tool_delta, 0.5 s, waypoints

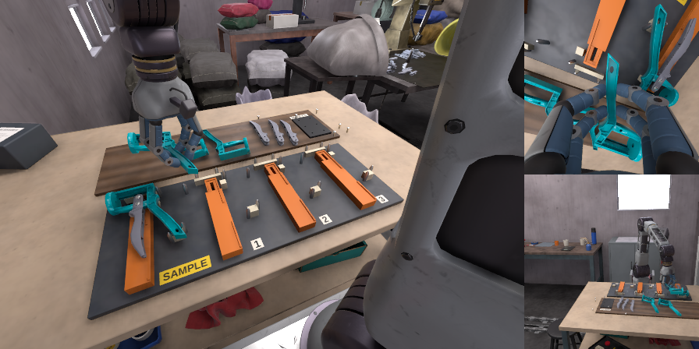R -173 259 345, -7 100 -4, -67 -7 -73, 9, tips 18 -13 146, 18 13 146, -18 12 146, -18 -12 146. Base. Head -22 42. Camera 359, 0 68 74, 100 0 0

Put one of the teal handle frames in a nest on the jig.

R614463503509503493491t500513495i500480491m500481491r500519491 B500500500
